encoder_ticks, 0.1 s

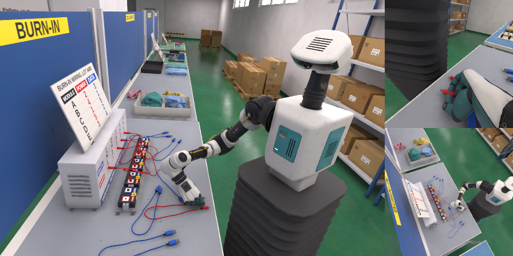R joints -9 37 113 85 -107 -46, 212 -246 850, -53 7 -84, 12 99 0, 0, tips 18 36 105, 19 56 107, 7 43 67, -10 40 60, -21 39 54. Torso joints 401. Base. Camera 733 376 1619, -52 -73 -44, -84 54 8
1949,2466,3337,3018,831,1524,0,18,36,105,19,56,107,7,43,67,-10,40,60,-21,39,54,401,0,0,2048

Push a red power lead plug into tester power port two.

1947,2516,3386,3075,849,1575,0,19,48,99,21,44,100,7,43,64,-10,41,57,-21,40,52,401,0,0,2048
